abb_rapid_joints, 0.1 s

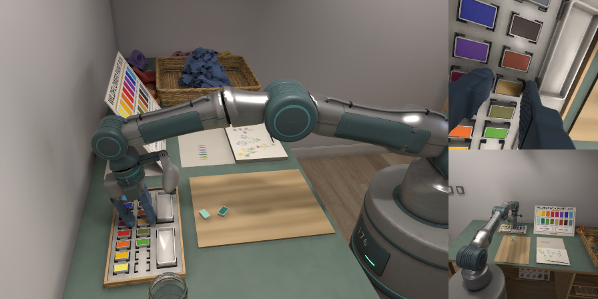R joints 8 72 35 -2 86 -98, 738 -109 35, -23 0 -97, -97 0 23, 36. Torso joints 161. Base. Camera 680 553 671, -16 -82 -55, -98 17 4
MoveAbsJ [8.2,72.4,34.7,-1.7,85.6,-97.6], vmax, fine, tool0;
g_MoveTo 35.8;
Set_torso [161.2];
Set_base [0.0,0.0,0.0];

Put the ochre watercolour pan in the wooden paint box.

MoveAbsJ [8.1,71.9,34.5,-1.6,86.4,-97.6], vmax, fine, tool0;
g_MoveTo 43.1;
